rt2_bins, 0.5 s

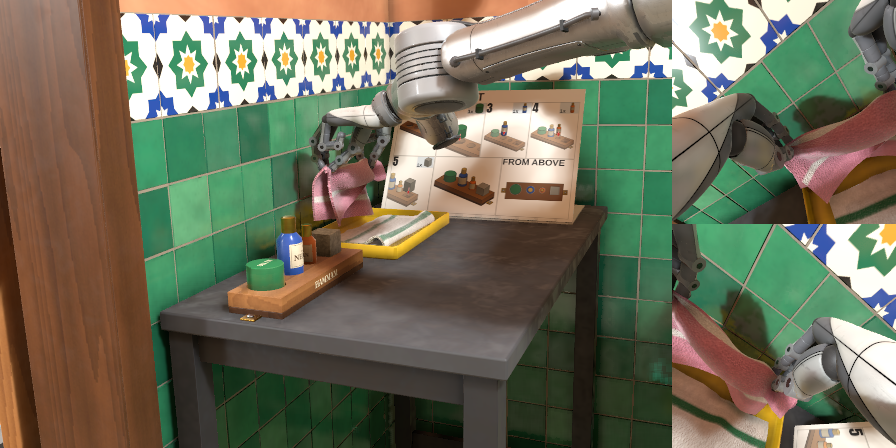R 794 -363 964, 22 1 -98, 97 4 22, 1, tips 16 39 135, 27 55 136, 7 56 136, -11 47 60. L 781 -192 978, 42 2 -91, -91 -3 -42, 1, tips 19 -50 132, 24 -68 136, 6 -67 135, -11 -46 60. Base. Camera 106 1058 1186, 46 -86 -22, -88 -47 -4

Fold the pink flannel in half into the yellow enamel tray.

0 129 117 143 128 115 128 255 128 128 128 128 127 128 128 128 128 128 128 128 131 126 133 127 127 126 255 128 128 128 128 128 128 128 128 128 128 128 128 128 128 128
